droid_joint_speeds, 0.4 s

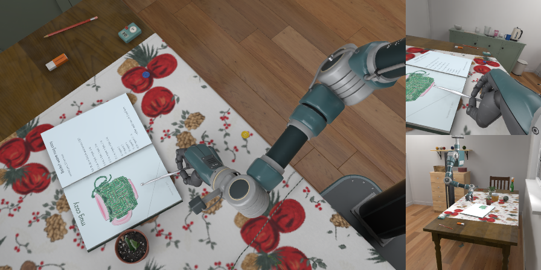R joints -2 27 -16 88 146 86 -46, 436 -420 791, 40 -35 -84, -26 -93 26, 0, tips 18 36 106, 19 52 108, 7 44 67, -10 42 59, -21 40 54. Torso joints 807. Camera 521 -145 1669, -19 -33 -92, -81 58 -4

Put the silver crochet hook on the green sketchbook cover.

[0.11, -0.14, 0.17, -0.19, 0.01, -0.20, -0.11, 1.00, 0.000, 0.000, 0.000, 0.000, 0.000, 0.000, 0.000, 0.000, 0.000, 0.000, 0.000, 0.000, 0.000, 0.000, 0.000, -0.002]
